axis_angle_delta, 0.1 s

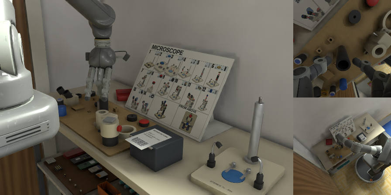R 534 226 107, -4 -3 -100, -79 -61 5, 53, tips 0 -39 176, 30 125 157, 0 37 178, -30 124 157. Base. Camera -163 -633 473, 70 63 -34, 67 -74 1

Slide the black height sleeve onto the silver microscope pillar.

position: 0.0 0.0 0.0; gripper: 4.3; thumb: 0.0 0.5 0.0; index: 0.0 0.0 0.0; middle: 0.0 -0.5 0.0; ring: 0.0 0.0 0.1
